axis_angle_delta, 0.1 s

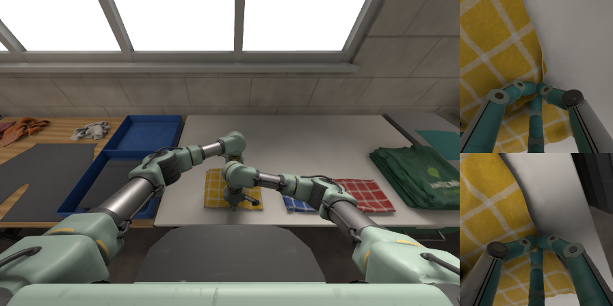R 384 -19 837, -1 1 -100, -49 87 1, 3, tips 0 -8 147, 7 6 147, -9 6 147. L 541 -22 837, 4 0 -100, 100 -2 4, 2, tips 0 7 148, 9 -5 147, -9 -6 147. Base. Head 0 49. Camera 104 -1 1502, 66 0 -75, 0 -100 0

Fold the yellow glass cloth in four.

right position: 0.0 0.0 0.2; rotation: -0.46 0.83 -0.33 0.2; gripper: 2.7; thumb: 0.0 2.4 -1.6; index: -3.0 -1.9 -2.6; middle: 2.8 -1.6 -2.3
left position: -0.1 0.1 0.1; rotation: 0.32 0.94 -0.13 0.1; gripper: 2.9; thumb: 0.0 -2.6 -1.8; index: -3.0 1.8 -2.5; middle: 2.8 1.7 -2.4
base: 0.0 0.0 0.0
